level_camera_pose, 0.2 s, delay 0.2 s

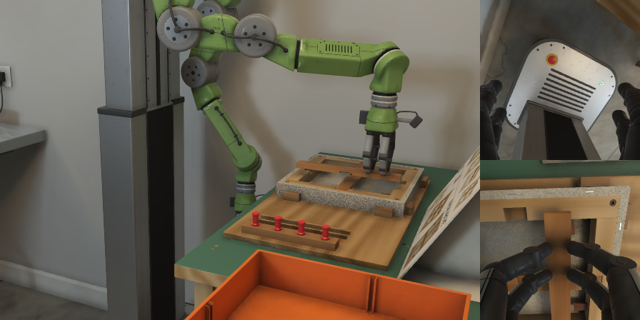R 338 395 1331, -1 100 0, -43 0 -90, 14, tips 18 -15 145, 18 15 146, -18 15 146, -18 -17 146. L 27 737 1668, -2 98 -18, 2 -18 -98, 126, tips 18 74 147, 18 -74 147, -18 -74 147, -18 74 147. Base. Camera 1308, 1 28 96, 100 -2 0
R585599583499600500457500410014t500500500i500500500m500500500r500500500 L507684667498598482502482402126t500500500i500500500m500500500r500500500 B500500500

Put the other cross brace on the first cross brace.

R590602597500600500457500410001t500519490i500471484m500471484r500532483
